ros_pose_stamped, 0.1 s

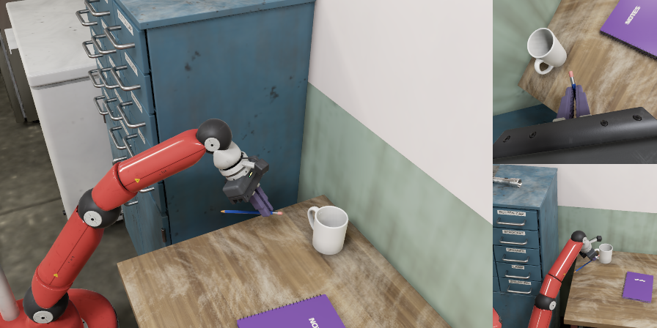R 595 -259 126, 42 -32 -85, -75 -65 -13, 6. Camera 168 -1013 897, 36 72 -59, 90 -44 1
pose: {position: {x: 0.5952, y: -0.2588, z: 0.1257}, orientation: {x: 0.866, y: -0.416, z: 0.271, w: 0.056}}
gripper: {position: 0.0059}

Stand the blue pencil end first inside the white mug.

pose: {position: {x: 0.6096, y: -0.2688, z: 0.1527}, orientation: {x: 0.845, y: -0.400, z: 0.349, w: 0.059}}
gripper: {position: 0.0000}
